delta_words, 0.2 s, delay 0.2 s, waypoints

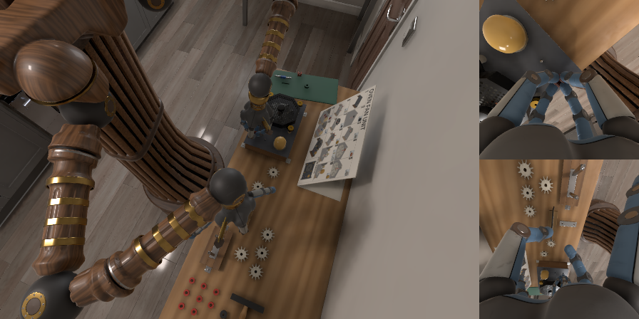R -34 801 168, 0 100 0, -49 0 87, 40, tips 0 -30 179, 144 0 159, 0 30 179, -146 0 157. L 51 959 561, -3 100 -8, -37 -8 -93, 14, tips 0 17 179, 13 1 178, 0 -17 178, -15 0 178. Base. Camera 1938, -2 91 41, 100 2 0

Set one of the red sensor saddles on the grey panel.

R right 0 tipaway 0 close 1t500500500i502500499m500499499r500500500 L down 11 near 1 tipaway 0 close 14t500489494i486501492m500515493r513501492
